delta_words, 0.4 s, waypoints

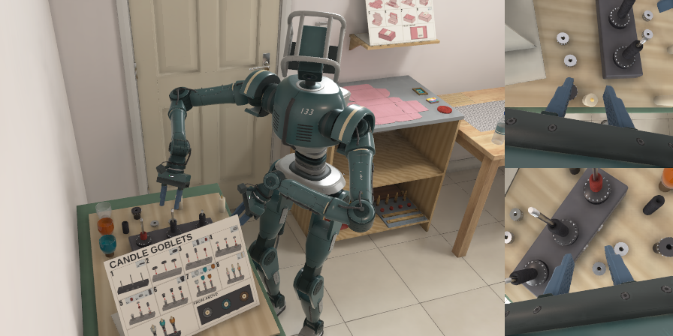R -268 1143 1439, -16 87 -46, -95 0 32, 46. L -23 1128 1338, -61 79 -7, -14 -1 99, 45. Base. Camera 2115, 2 56 83, 100 -3 0

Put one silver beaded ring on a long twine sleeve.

R left 63 down 58 away 14 tipaway 0 L right 0 B500500500
